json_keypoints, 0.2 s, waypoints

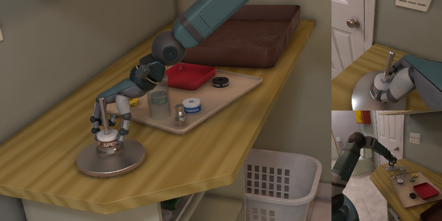R 721 218 58, 14 46 -88, 96 -29 0, 28, tips 15 16 125, 15 74 126, 6 44 74. Base. Camera 374 1159 565, 20 -89 -42, -98 -17 -10
{"arm": {"points": [704.6, 162.6, 163.3, 698.3, 224.6, 57.9, 744.4, 210.5, 57.9], "thumb": [14.7, 15.9, 124.6], "index": [14.6, 74.3, 125.8], "middle": [6.4, 43.8, 73.9]}, "base": [0.0, 0.0, 0.000]}

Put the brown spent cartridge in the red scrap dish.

{"arm": {"points": [704.1, 162.8, 163.6, 706.0, 222.9, 58.5, 736.8, 213.2, 58.5], "thumb": [15.8, 24.8, 123.1], "index": [16.1, 65.5, 123.7], "middle": [6.4, 43.8, 72.0]}, "base": [-0.1, 0.0, 0.000]}
